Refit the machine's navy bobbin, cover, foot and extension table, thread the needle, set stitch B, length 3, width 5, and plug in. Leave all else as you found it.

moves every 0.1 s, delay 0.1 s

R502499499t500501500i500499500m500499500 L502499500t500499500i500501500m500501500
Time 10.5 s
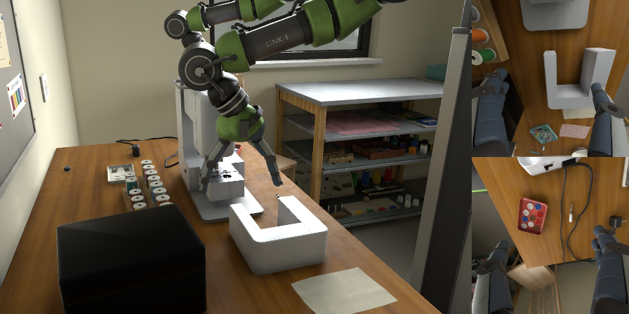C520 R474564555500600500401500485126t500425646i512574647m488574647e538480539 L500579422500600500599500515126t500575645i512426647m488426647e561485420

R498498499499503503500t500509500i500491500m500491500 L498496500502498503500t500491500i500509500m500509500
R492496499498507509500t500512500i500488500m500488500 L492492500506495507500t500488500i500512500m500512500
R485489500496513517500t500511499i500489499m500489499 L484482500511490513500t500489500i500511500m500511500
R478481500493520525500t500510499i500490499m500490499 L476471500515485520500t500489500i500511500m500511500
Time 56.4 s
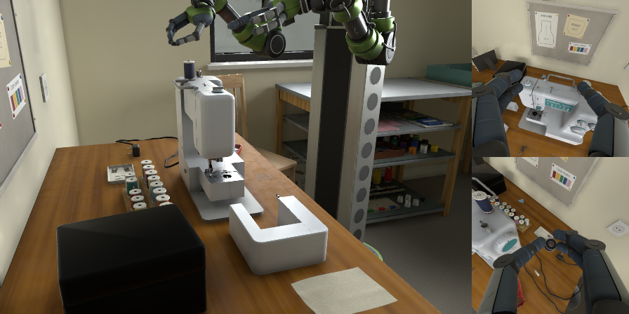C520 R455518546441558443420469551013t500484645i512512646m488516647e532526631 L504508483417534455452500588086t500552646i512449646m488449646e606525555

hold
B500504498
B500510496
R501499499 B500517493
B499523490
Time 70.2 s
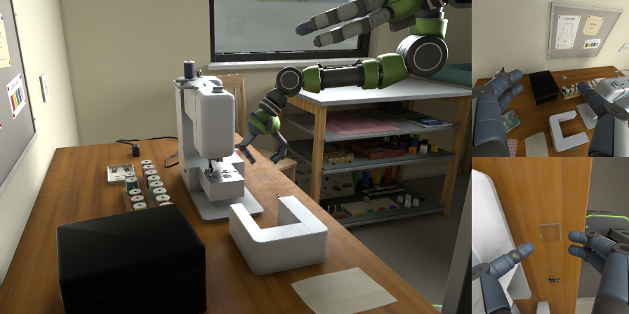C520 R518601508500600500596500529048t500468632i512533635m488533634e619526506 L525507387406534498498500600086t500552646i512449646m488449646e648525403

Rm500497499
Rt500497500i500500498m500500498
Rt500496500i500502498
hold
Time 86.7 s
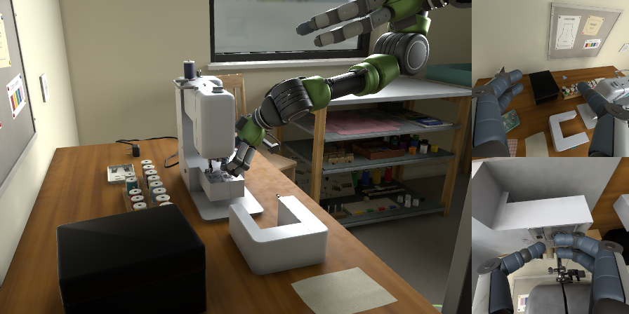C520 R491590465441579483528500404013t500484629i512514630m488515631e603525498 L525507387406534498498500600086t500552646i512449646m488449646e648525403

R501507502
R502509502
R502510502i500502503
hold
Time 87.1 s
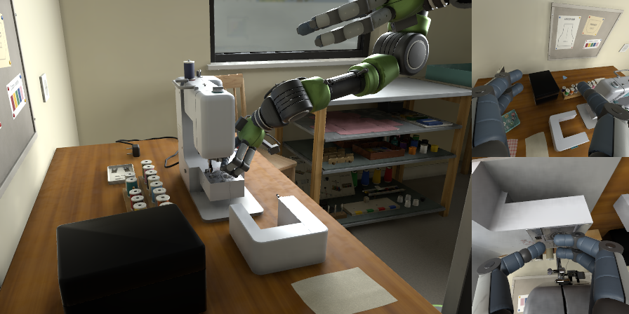C520 R491591465441579483528500404012t500484629i512513628m488515631e602525498 L525507387406534498498500600086t500552646i512449646m488449646e648525403

hold
R500500501500500500500
Ri500504506
hold
Ri500505506
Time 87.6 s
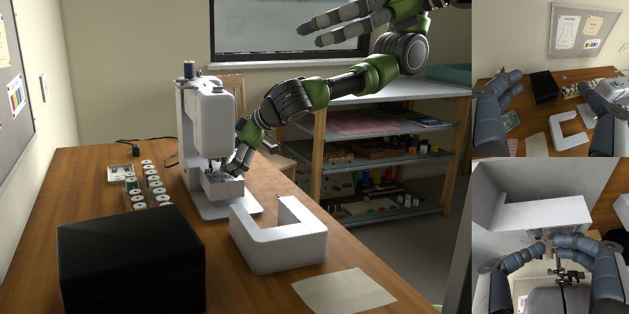C520 R491591465441579483528499404012t500484629i512513628m488515631e602525498 L525508387406534498498500600086t500552646i512449646m488449646e648525403

hold
Ri500505505
R502500501
R505495501i500506505
R512489503t500493500i500513504m500506500
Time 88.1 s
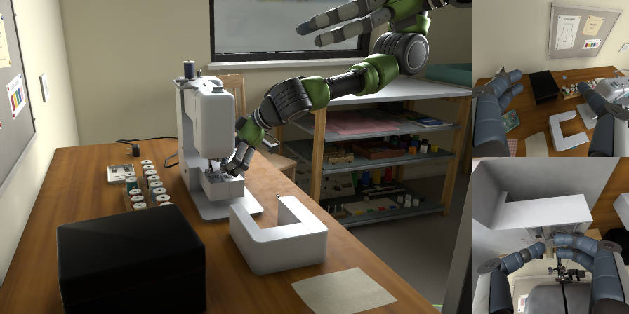C520 R491590465441579483528500404012t500484629i512513630m488515631e602525498 L525507387406534498498500600086t500552646i512449646m488449646e648525403

R525483507i500514503
R539480512499503500500i500508499
R555483517496508498500i500499497
R563495517493512495500i500496497
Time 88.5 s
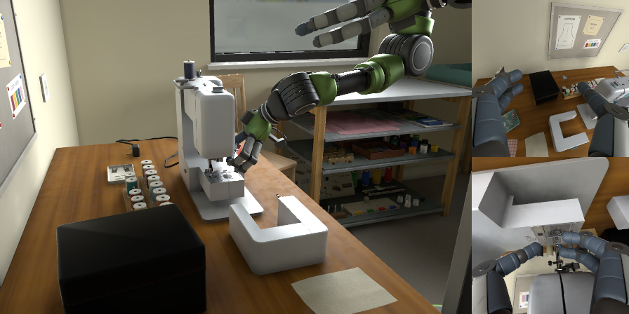C520 R496586467441579483527500404027t500478630i512526634m488520631e608526501 L524508387406534498498500600086t500552646i512449646m488449646e648525403

R563516510489514491500
R559535504487514488500i500498499
R553545502488513486500
R548545503492510487500
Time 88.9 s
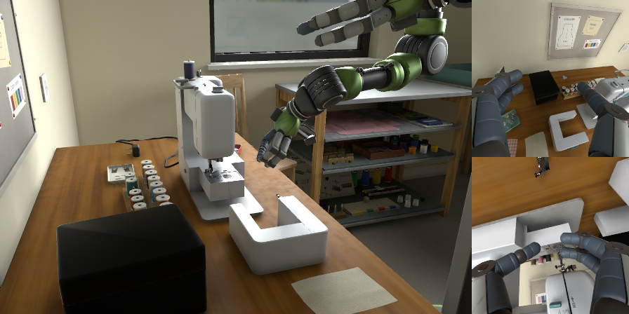C520 R515589470444581483514489402027t500478630i512522631m488521631e620526508 L525507387406534498498500600086t500552646i512449646m488449646e648525403

R541536505495507489500
R532526506497504492500
R520514505
R511507503
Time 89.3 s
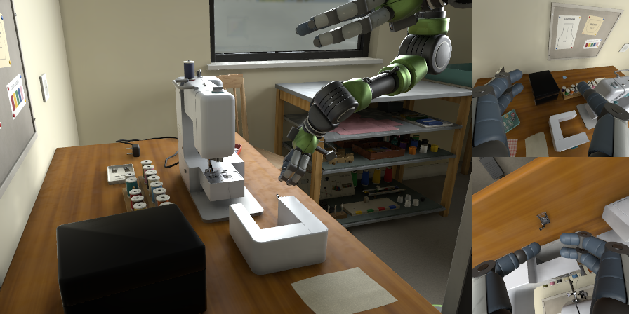C520 R529601471453586481503480402026t500478630i512522631m488521631e624526511 L524507387406534498498500600086t500552646i512449646m488449646e648525403

R504502501500501499500
hold
hold
hold
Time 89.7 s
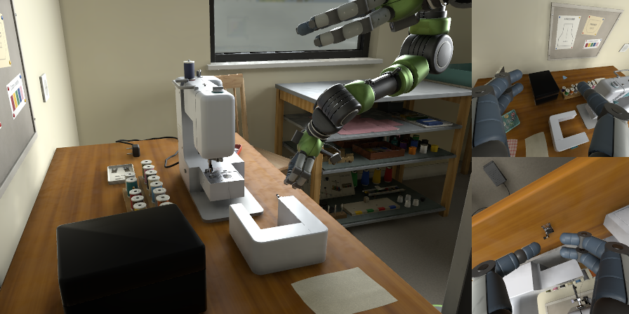C520 R532603472454587481501479402026t500478630i512522631m488521631e625526512 L525507387406534498498500600086t500552646i512449646m488449646e648525403

hold
R498506499t500505500i500495500m500495500
R495512498499501499500
R494516497499502499500t500505500i500495500m500495500
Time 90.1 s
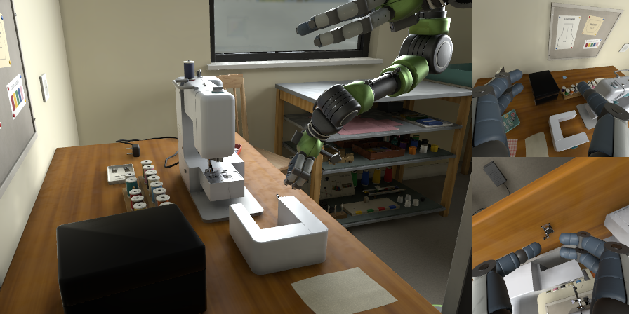C520 R531603471454587482501480402025t500479630i512521631m488520631e625526511 L525507387406534498498500600086t500552646i512449646m488449646e648525403

R495516497t500501499i500499499m500499499
R497514498t500503499i500497499m500497499
R499511499t500501500i500499500m500499500
R500507500t500503499i500498499m500498499
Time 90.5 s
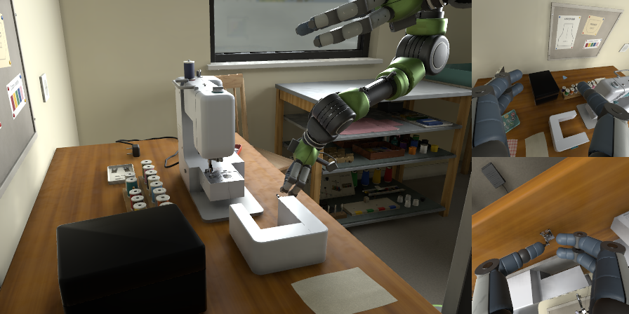C520 R529609470455587482499479402015t500484629i512516630m488515630e622526509 L524507387406534498498500600086t500552646i512449646m488449646e648525403

Rt500503499i500498499m500498499
Rt500500501i500499501m500500501
Ri500500501m500501501
Rm500501501
hold
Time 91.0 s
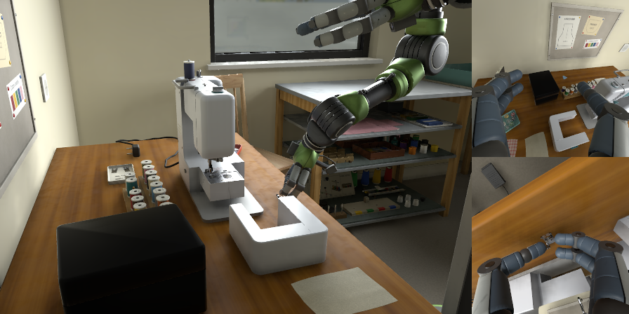C520 R529610470455587482499479402012t500485629i512514630m488514630e621526508 L525507387406534498498500600086t500552646i512449646m488449646e648525403

hold
R501500500
R501501500
R501502500
R501502501
R501502501
R501502501
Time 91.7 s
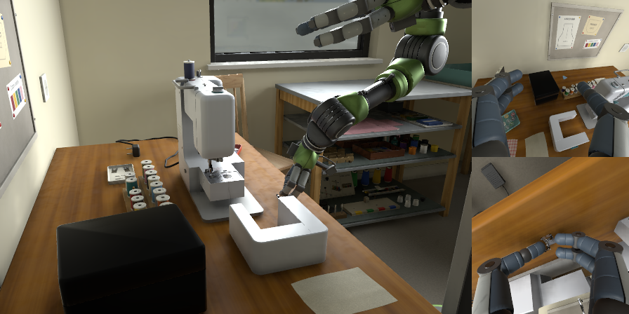C520 R529611470455587482499479402013t500484630i512515631m488515631e621526508 L525507387406534498498500600086t500552646i512449646m488449646e648525403

R501502500
R501503500
R501503500
R501499500
R501499500
Rt500498501
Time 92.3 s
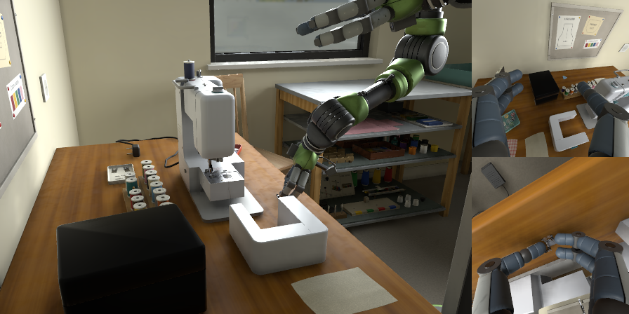C520 R529611471455587482499479402012t500485629i512515631m488515631e620526508 L525507387406534498498500600086t500552646i512449646m488449646e648525403

hold
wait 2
Rt500504501i500495500m500495500
Rt500505500
Rt500505500i500495500m500495500
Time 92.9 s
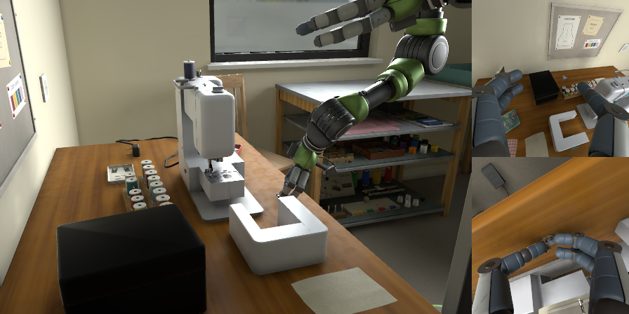C520 R529611470455587482499479402009t500486630i512512631m488513631e621526508 L525507387406534498498500600086t500552646i512449646m488449646e648525403

Rt500505500i500495500m500495500
Rt500501500i500499500m500495500
Rt500501499m500500499
Rt500503497i500497498m500500499
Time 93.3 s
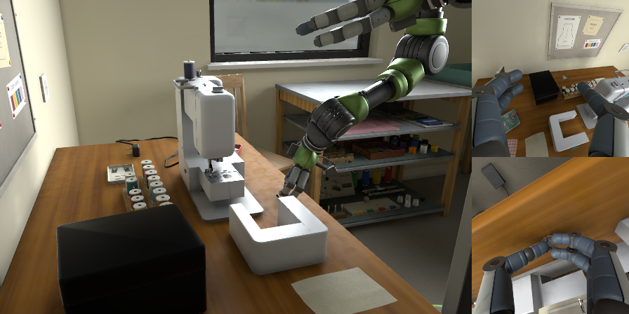C520 R529611471455587482499479402002t500489630i512510631m488507631e621526508 L525507387406534498498500600086t500552646i512449646m488449646e648525403

Rt500504497m500499499
R500501500
hold
R501500500
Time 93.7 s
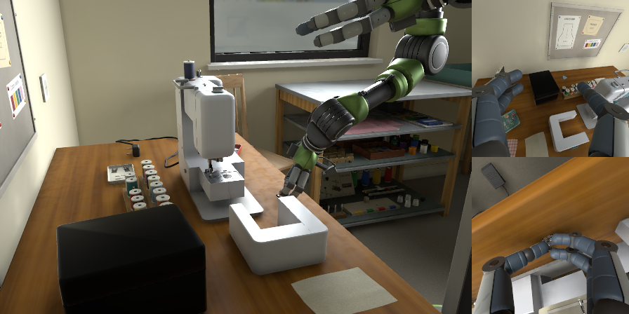C520 R529611470455587482499479402002t500489629i512511631m488506630e621526508 L525507387406534498498500600086t500552646i512449646m488449646e648525403

hold
R501500500
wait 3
R500499500
R500497500501501501500
